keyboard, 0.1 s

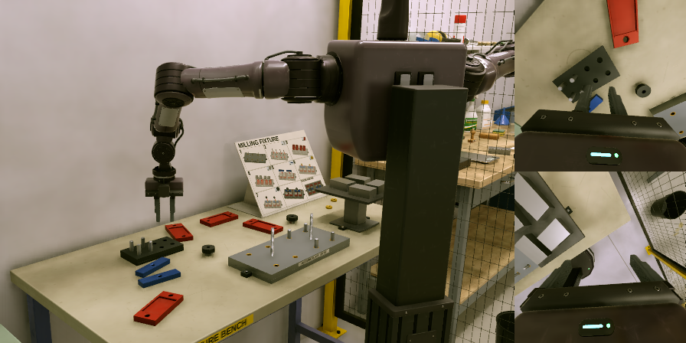R 561 391 1778, -1 100 0, 95 1 31, 110. L -273 536 1513, -1 100 0, 99 1 12, 30. Base. Camera 1500, 0 25 97, 100 -1 0

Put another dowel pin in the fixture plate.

R> a2 r1 s2 L> a2 f1 s2 B -9 16 0.1
